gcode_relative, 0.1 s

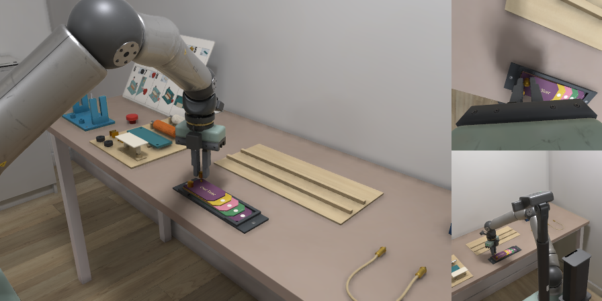R 604 43 848, 0 0 -100, 42 -91 0, 14. Base. Camera 41 -652 1315, 62 67 -42, 73 -68 0

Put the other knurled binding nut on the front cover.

G91 G1 X0.0 Y0.1 Z-0.4 A0.0 B0.0 C0.0 S0.0
